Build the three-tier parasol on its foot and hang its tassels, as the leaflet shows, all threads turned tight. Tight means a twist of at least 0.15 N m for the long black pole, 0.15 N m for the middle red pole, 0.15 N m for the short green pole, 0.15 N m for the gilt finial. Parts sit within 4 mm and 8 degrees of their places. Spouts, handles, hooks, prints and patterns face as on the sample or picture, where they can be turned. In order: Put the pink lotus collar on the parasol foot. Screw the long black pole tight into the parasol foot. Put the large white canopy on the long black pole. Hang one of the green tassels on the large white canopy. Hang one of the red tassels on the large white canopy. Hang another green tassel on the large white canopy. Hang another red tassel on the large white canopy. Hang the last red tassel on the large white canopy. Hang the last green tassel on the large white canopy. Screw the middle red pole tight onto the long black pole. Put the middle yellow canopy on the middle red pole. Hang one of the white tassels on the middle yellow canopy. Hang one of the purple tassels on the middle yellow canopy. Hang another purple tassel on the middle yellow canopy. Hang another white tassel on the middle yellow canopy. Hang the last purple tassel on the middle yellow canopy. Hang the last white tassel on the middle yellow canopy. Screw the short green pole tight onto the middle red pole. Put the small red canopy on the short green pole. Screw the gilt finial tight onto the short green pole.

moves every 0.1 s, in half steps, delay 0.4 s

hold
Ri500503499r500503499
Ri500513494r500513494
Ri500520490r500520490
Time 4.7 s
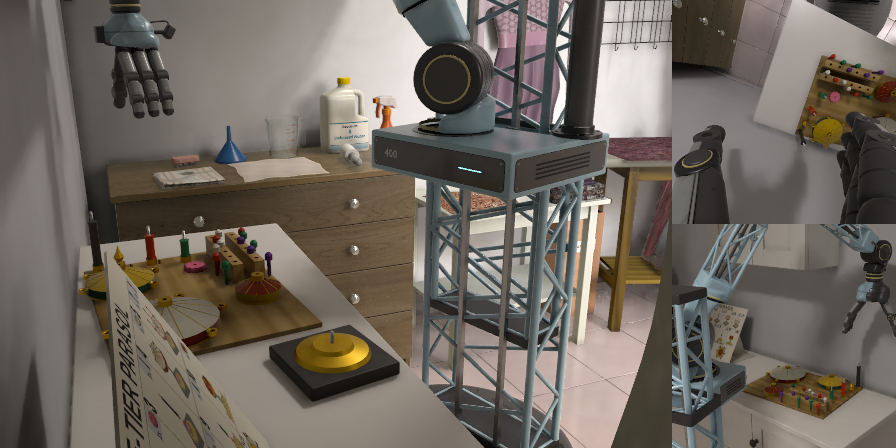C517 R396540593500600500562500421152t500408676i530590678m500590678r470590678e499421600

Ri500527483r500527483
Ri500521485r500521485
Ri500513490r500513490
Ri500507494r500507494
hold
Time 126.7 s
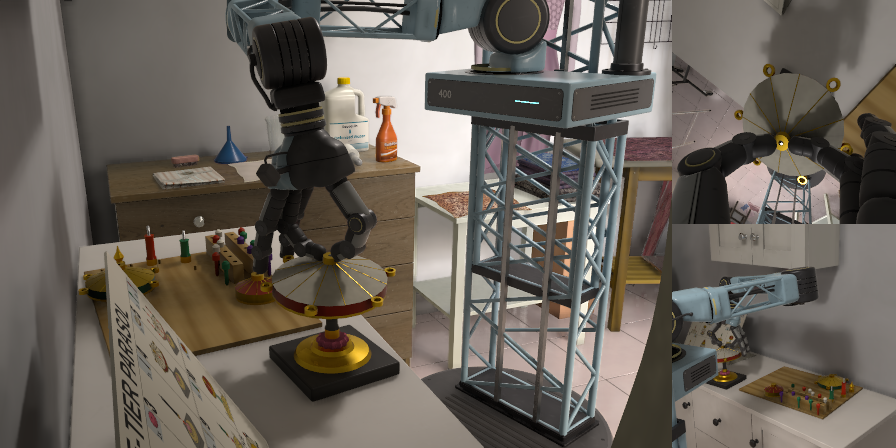C517 R495580463516598492420518557013t500479658i530603673m500515659r470603672e464496581

R500500500
hold
hold
hold
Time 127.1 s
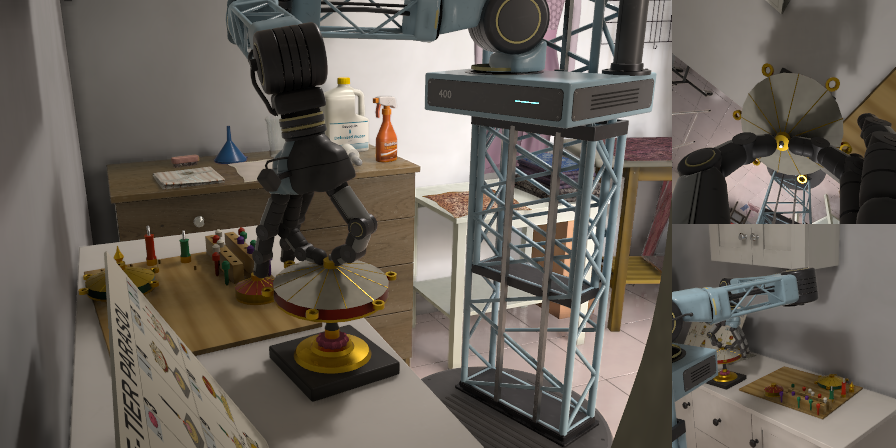C517 R495581463516598492420518557013t500479657i530603673m500515659r470603672e464497581

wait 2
R500500500500514500500
R502498501500528500500
R501498503500534500500e499492511
R502498501500532500500m500495498
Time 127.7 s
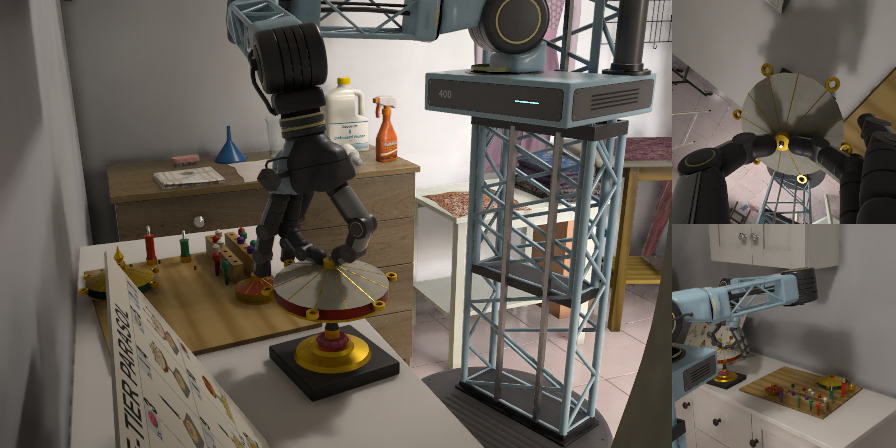C517 R495581463516598492420518557013t500479657i530603673m500515659r470603672e464497581

R500500500500522500500
hold
hold
hold
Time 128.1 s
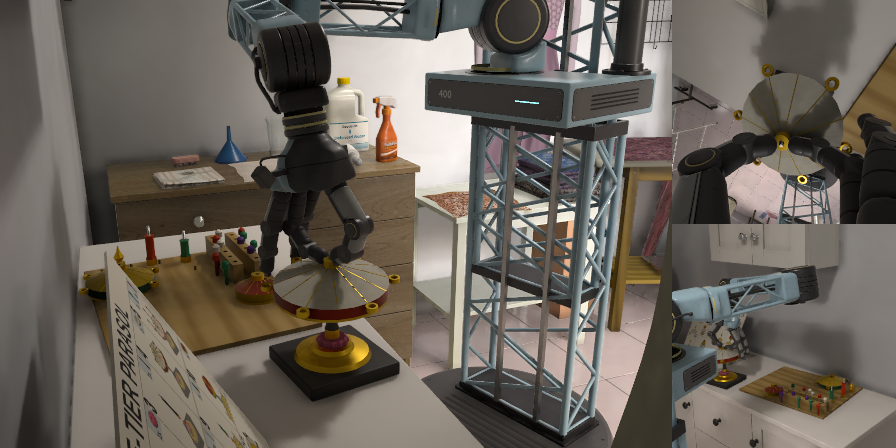C517 R495581463514598489434518573013t500479657i530603673m500515659r470603672e464495583

hold
R500500500500498500500t500501500m500497499
Rt500499500m500499500
Rm500501500
hold
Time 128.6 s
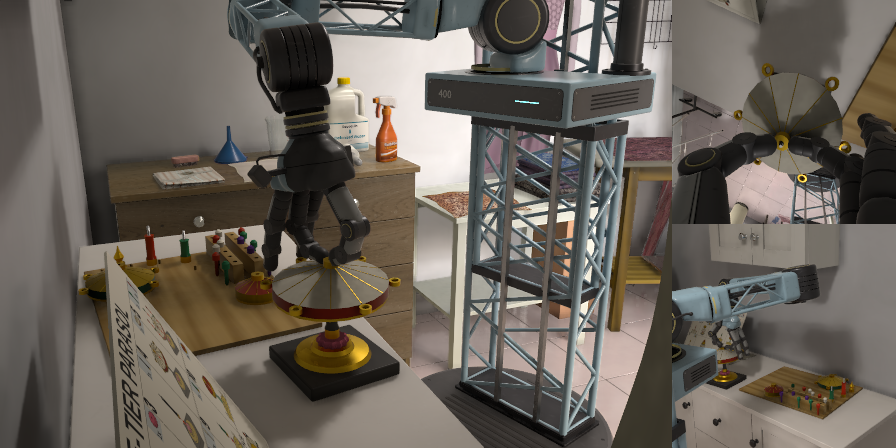C517 R495581463513598488437518575012t500479657i530603673m500515660r470603672e464494583

R502500501500502500500t500498500m500502500
Rt500498500m500502500
Rt500495500i500501499m500505500r500501499
Rt500492500i500511493m500509500r500511493
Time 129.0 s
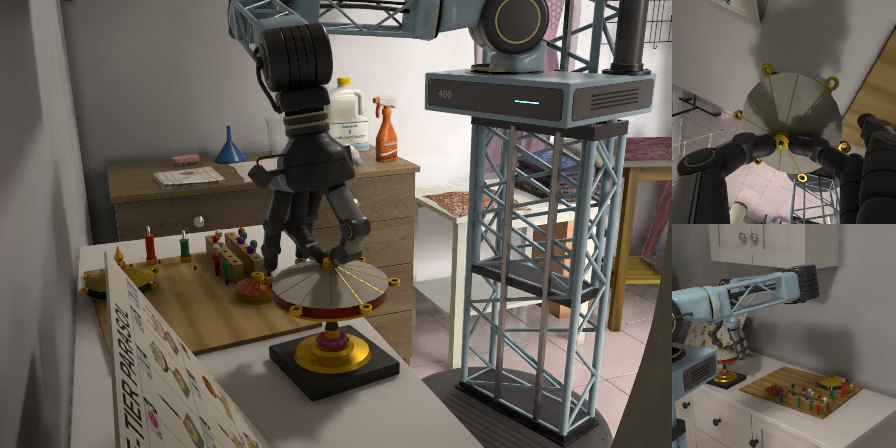C517 R495581463514598488436518575014t500479658i530603673m500516660r470603672e464494583

Rt500494500i500516489m500509500r500515490
Ri500515490r500516489
Ri500511491r500511492
Ri500507494r500507494
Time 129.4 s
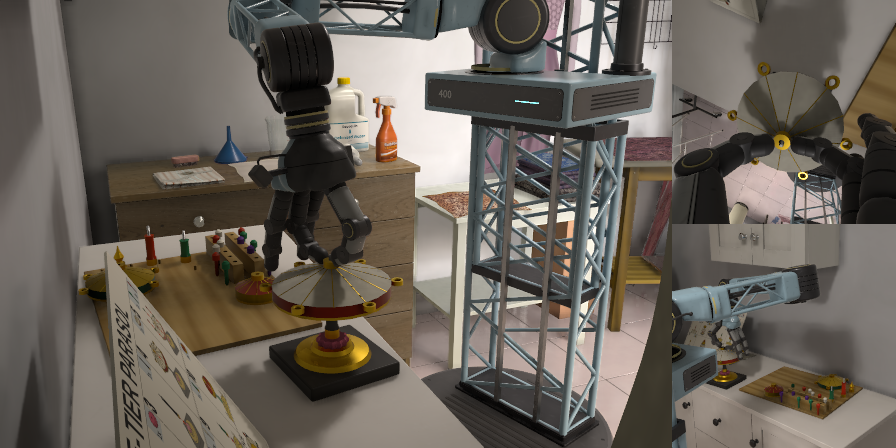C517 R495581463514598488437518575021t500475658i530603672m500519660r470603672e464494583

R500496500r500504497
R500492500
R501482498504500505500e502488492
R501470498509500509500
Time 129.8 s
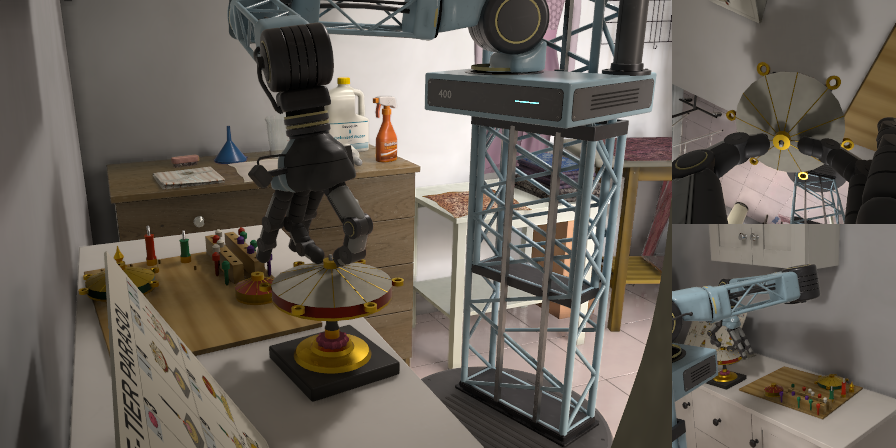C517 R495581463514598488437518575033t500471657i530621660m500527660r470622660e464494583

R502458496513498514500
R504450497515498518500t500501500m500499500
R495464509512498516500t500505500m500496500e514452471
R484488525509496509500t500502500m500498499e504478502
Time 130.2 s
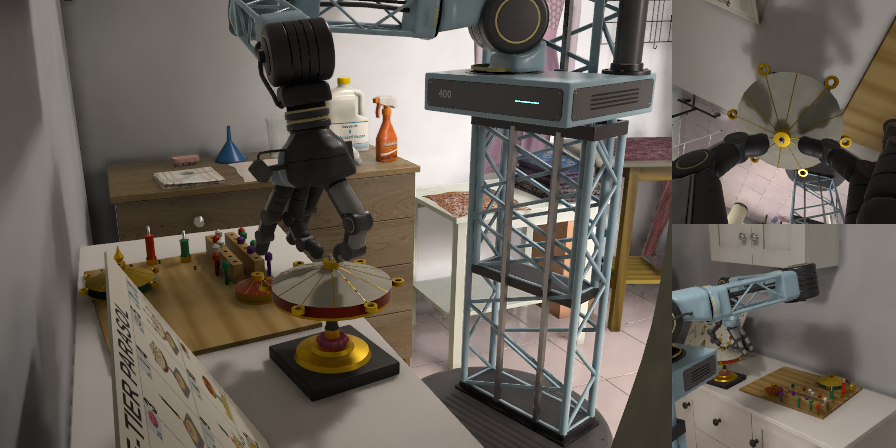C517 R495579463512599490436515576034t500470657i530624657m500527660r470625657e464493583

R466514550504492505500t500500501m500499500e492500539
R454522568502490501500t500502500m500498500e487506566
R448528579500488500500t500499500m500499500e485514583
R442532585500488500500t500499500m500500501e487516586
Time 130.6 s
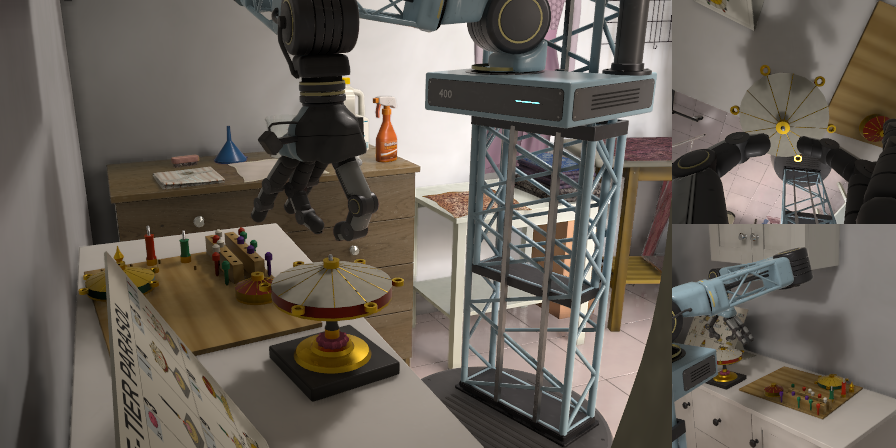C517 R495571464501600499434502576029t500473657i530624657m500525660r470624657e467482576

R441536587500488500500t500503500m500498500e491516588
R441538587500486500500t500502499i500499501m500497499r500499501e493520587
R441538587500486500500t500501500i500501499m500499500r500499500e497518585
R441538587500488500500r500500499e501514582
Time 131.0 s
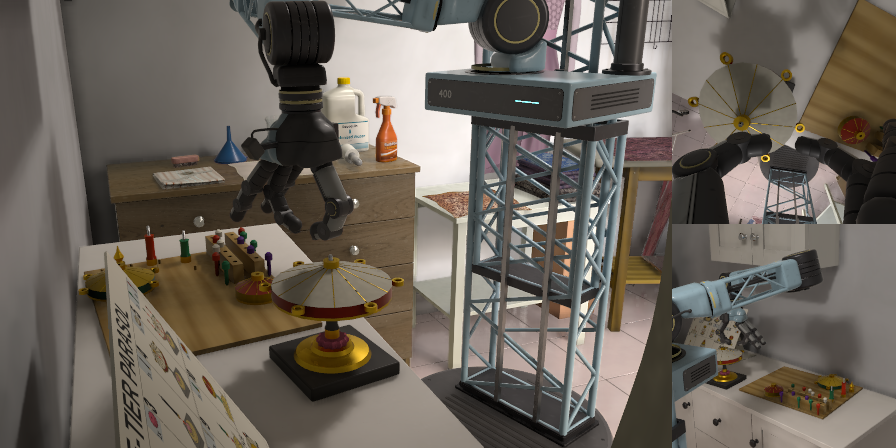C517 R485576478500600500429501570028t500473658i530624657m500524660r470624657e465483587

R442538585502488501500t500502499i500498502m500497499r500499500e503514582
R442538585502486501500t500501500i500501500m500500501r500504496e505518578
R442540585500486500500m500501500r500505496e508520577
R442538585500488500500m500501501e511514576
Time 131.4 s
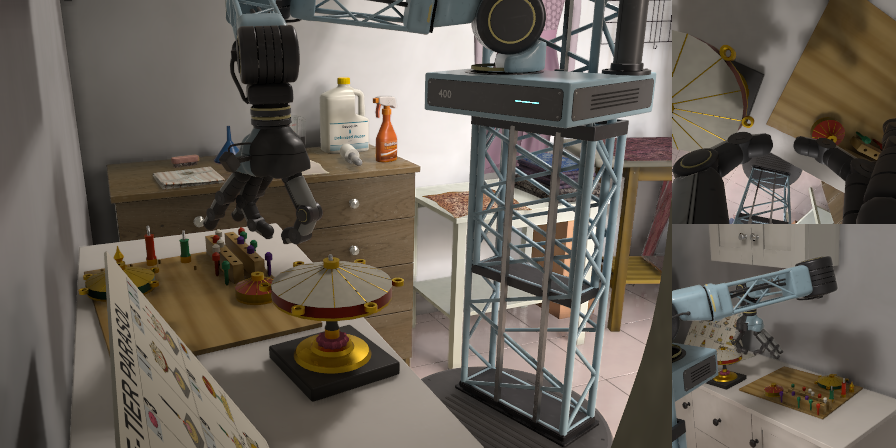C517 R473583495501600500423501563025t500474658i530624657m500522660r470622659e463487605

R441536587500488500500e513514576
R441538587502488501500t500501500r500504497e514520574
R444536581501488503500e516520568
R450536575499490502500e516516559
